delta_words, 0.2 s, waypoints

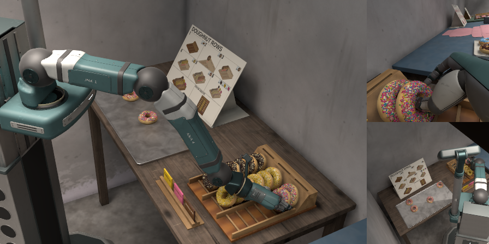R 330 1068 1086, 69 63 36, 53 -10 -84, 19, tips 16 23 124, 15 69 125, 7 44 64. Base. Camera 1903, 1 57 82, 100 -1 0

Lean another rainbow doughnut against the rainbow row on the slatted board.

R right 0 tipaway 0 open 2t500499500i500502500m500499503 B500500500
